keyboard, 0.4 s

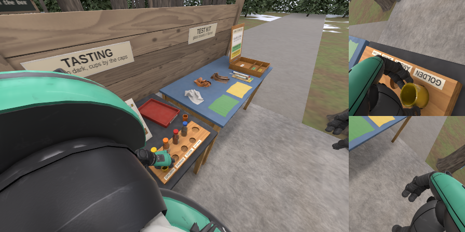R 462 276 192, 0 100 0, 60 0 80, 50, tips 15 14 124, 24 79 125, 6 79 126, -10 40 66, -21 39 59. L -52 641 253, -3 99 16, -97 1 -23, 38, tips 15 -18 124, 24 -72 126, 6 -71 125, -10 -43 56, -22 -42 51. Base. Head 45 45. Camera 698, 0 71 71, 100 0 0

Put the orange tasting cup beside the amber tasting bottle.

R> x1 L> z19 thumb 0 7 0 index 0 -8 0 middle 0 -10 0 ring 0 2 8 little 0 2 6
